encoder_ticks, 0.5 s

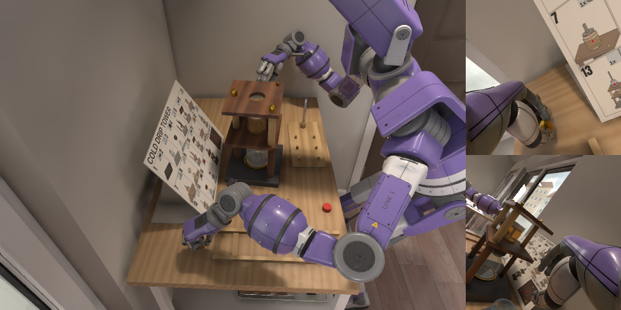R joints 29 31 42 120 100 -88 -43, 407 -294 198, 38 47 -80, 50 63 60, 34, tips 15 22 125, 23 71 126, 7 71 125, -10 40 66. L joints 71 52 -46 98 36 -68 47, 589 288 37, 0 -1 -100, -99 -17 0, 14, tips 15 -33 124, 24 -62 125, 6 -61 125, -10 -40 61. Torso joints 363. Base. Camera 425 774 827, 8 -73 -68, -100 -6 -5
2375,2399,2525,3415,3188,1046,1560,34,15,22,125,23,71,126,7,71,125,-10,40,66,2861,2638,1528,3167,2457,1270,2588,14,15,-33,124,24,-62,125,6,-61,125,-10,-40,61,363,0,0,2048

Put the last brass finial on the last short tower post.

2366,2407,2522,3414,3193,1056,1559,34,15,22,124,23,71,126,6,72,125,-10,40,65,2866,2637,1537,3172,2465,1255,2580,0,15,-38,123,24,-61,124,6,-59,125,-10,-41,61,367,0,0,2048
